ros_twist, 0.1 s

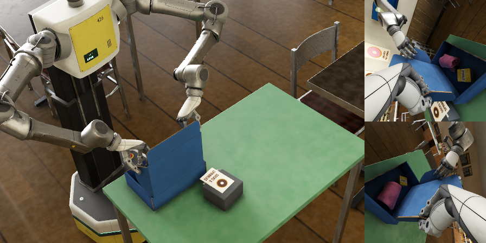R 580 -257 220, 48 -13 -87, 26 97 0, 0, tips 16 32 132, 24 44 132, 6 53 132, -11 75 130. L 630 -10 222, 49 -8 -87, 15 99 0, 0, tips 16 -35 132, 22 -48 131, 6 -53 132, -12 -73 131. Base. Camera 1500 -996 1536, -50 53 -69, 77 63 -8

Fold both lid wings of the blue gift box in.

right_twist: {linear: {x: 0.000, y: 0.000, z: 0.000}, angular: {x: 0.00, y: 0.00, z: 0.00}}
right_gripper: {position: 0.000}
right_thumb: {thumb_x: 0.007, thumb_y: 0.027, thumb_z: -0.009}
right_index: {index_x: 0.000, index_y: 0.000, index_z: 0.000}
right_middle: {middle_x: -0.002, middle_y: -0.029, middle_z: -0.002}
right_ring: {ring_x: 0.000, ring_y: 0.000, ring_z: 0.000}
left_twist: {linear: {x: -0.001, y: -0.007, z: -0.002}, angular: {x: 0.00, y: 0.00, z: 0.00}}
left_gripper: {position: 0.000}
left_thumb: {thumb_x: 0.008, thumb_y: -0.018, thumb_z: 0.005}
left_index: {index_x: -0.009, index_y: 0.035, index_z: -0.004}
left_middle: {middle_x: 0.002, middle_y: 0.029, middle_z: -0.001}
left_ring: {ring_x: 0.000, ring_y: 0.015, ring_z: -0.002}
cmd_vel: {linear: {x: 0.000, y: 0.000}, angular: {z: 0.00}}
